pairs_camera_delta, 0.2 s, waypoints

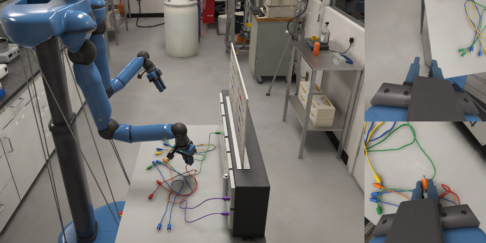R 35 195 1723, 22 69 69, 80 28 -53, 14. L -122 -201 2151, 49 83 27, -33 47 -82, 28. Base. Camera 1094, -3 -87 -49

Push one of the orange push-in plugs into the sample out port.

R: position x=+23 y=+14 z=-34 rotation rx=+0.5 ry=+20.2 rz=+8.1 grip=-14 | L: position x=+0 y=+0 z=+0 | base forward=+0 left=+0 turn_left=+0.0
